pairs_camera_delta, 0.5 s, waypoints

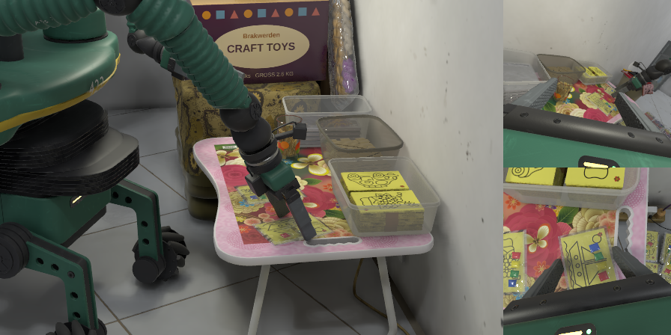R 81 101 1578, 38 76 53, 44 35 -83, 93. L -65 -202 1894, 76 42 -50, -59 14 -79, 110. Camera 984, 1 -92 -39

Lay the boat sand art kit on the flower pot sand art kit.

R: position x=-6 y=-34 z=+13 rotation rx=+0.1 ry=+1.0 rz=+0.7 grip=-4 | L: position x=+0 y=+0 z=+0
